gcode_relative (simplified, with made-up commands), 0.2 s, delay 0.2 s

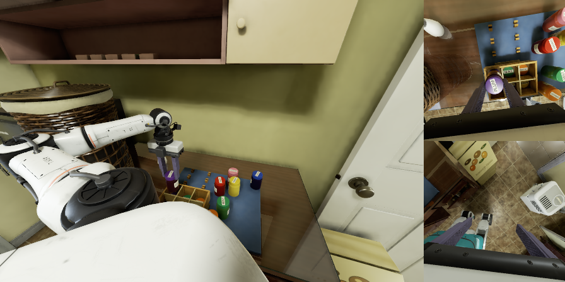R 303 -218 392, 0 0 -100, 0 -100 0, 128. L 142 583 154, 0 0 -100, 76 -65 0, 48. Base. Head 65 29. Camera 108 83 581, 37 79 -48, 91 -42 0

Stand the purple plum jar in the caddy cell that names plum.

T2 G91 G1 X0.0 Y-0.2 Z-17.7 A0.0 B0.0 C0.0 S38.6
